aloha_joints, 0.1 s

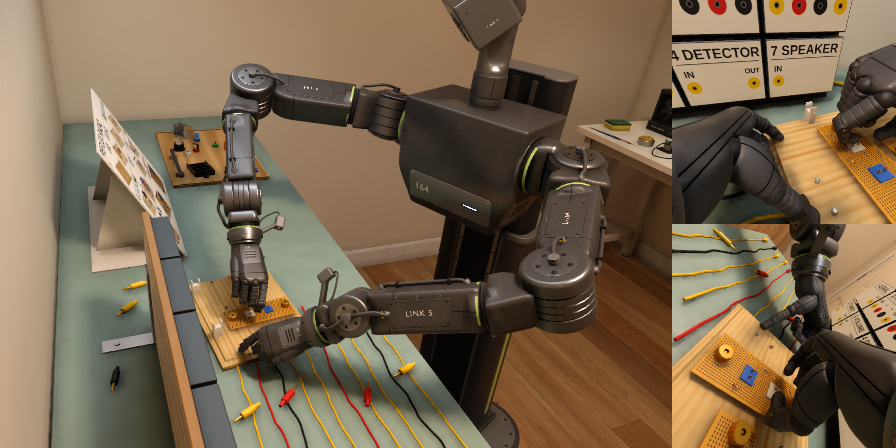R joints 102 50 -124 107 96 -22 -18, 518 -135 40, 14 3 -99, 41 91 9, 12, tips 14 22 91, 14 57 92, 5 36 62, -8 34 55, -18 33 49. L joints 83 27 -108 90 62 -17 78, 552 -56 25, -18 -62 -76, -95 30 -1, 57, tips 13 11 103, 13 -81 106, 5 -36 62, -9 -33 56, -18 -33 51. Torso joints 646. Base. Camera 1036 514 679, -65 -58 -48, -69 72 8
[1.442, 0.470, -1.881, 1.566, 1.089, -0.302, 1.365, 0.71, 0.013, 0.011, 0.103, 0.013, -0.081, 0.106, 0.005, -0.036, 0.062, -0.009, -0.033, 0.056, -0.018, -0.033, 0.051, 1.781, 0.869, -2.164, 1.860, 1.683, -0.379, -0.313, 0.14, 0.014, 0.022, 0.091, 0.014, 0.057, 0.092, 0.005, 0.036, 0.062, -0.008, 0.034, 0.055, -0.018, 0.033, 0.049, 0.646, 0.000, 0.000, 0.000]

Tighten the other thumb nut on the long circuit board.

[1.448, 0.464, -1.893, 1.561, 1.111, -0.303, 1.357, 0.68, 0.013, 0.010, 0.103, 0.011, -0.076, 0.106, 0.005, -0.036, 0.063, -0.008, -0.033, 0.056, -0.018, -0.033, 0.050, 1.589, 0.851, -1.893, 1.644, 2.097, -0.663, -1.112, 0.14, 0.013, 0.023, 0.091, 0.014, 0.057, 0.092, 0.005, 0.037, 0.062, -0.008, 0.034, 0.055, -0.017, 0.033, 0.050, 0.645, 0.000, 0.000, 0.000]
